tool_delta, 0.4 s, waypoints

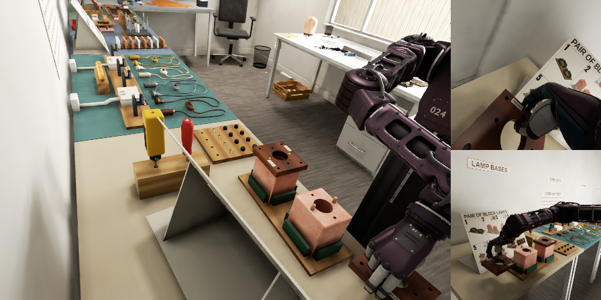R 307 412 235, -1 100 -1, -85 -1 -52, 23, tips 13 22 104, 19 58 105, 5 58 105, -8 34 48, -18 34 44. Base. Camera 519, 6 57 82, 99 -10 0

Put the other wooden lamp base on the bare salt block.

R420496449501499507485t501508498i500496499m500497499r499501499l500501499 B500500500
